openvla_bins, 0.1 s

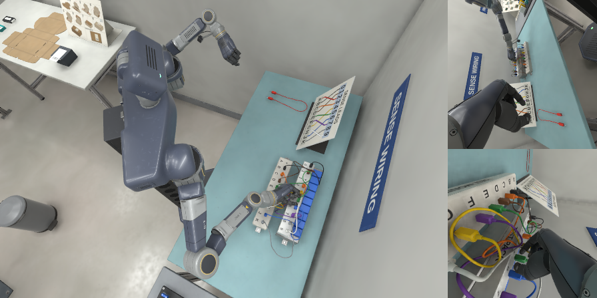R 321 225 1085, 80 52 29, 43 -84 32, 10, tips 15 29 125, 15 65 126, 6 43 74, -10 40 66, -21 39 60. L 66 -441 1225, 66 29 69, -7 -89 44, 9, tips 15 -30 124, 15 -64 126, 7 -44 74, -10 -40 66, -21 -38 59. Base. Camera 1222, -12 -43 -89

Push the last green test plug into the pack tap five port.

127 127 126 128 128 128 29 128 128 128 128 128 128 128 128 128 128 128 128 128 128 128 128 128 128 128 128 128 25 128 128 128 128 128 128 128 128 128 128 128 128 128 128 128 128 128 128
